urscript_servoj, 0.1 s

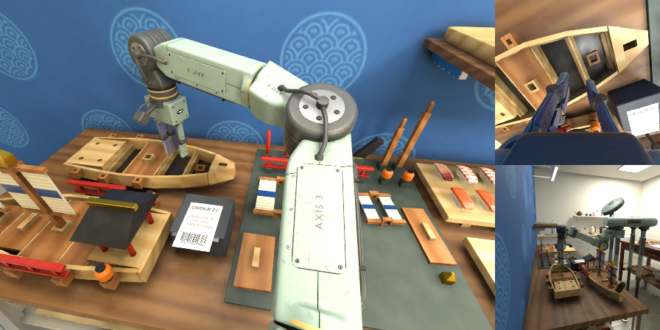R joints -11 113 -89 76 -69 96 -87, 592 453 123, 2 0 -100, -7 -100 0, 30. Torso joints 619. Base. Head 29 40. Camera 231 41 498, 67 37 -65, 48 -88 0
servoj([-0.1890, 1.9652, -1.5501, 1.3296, -1.2061, 1.6795, -1.5249])
rq_move(192)
set_torso([0.619])
set_base([0.000, 0.000, 0.0000])
set_head([0.5005, 0.7013])

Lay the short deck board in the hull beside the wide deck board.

servoj([-0.0169, 1.9818, -1.5060, 1.4944, -1.1830, 1.6602, -1.3124])
set_head([0.5017, 0.7003])
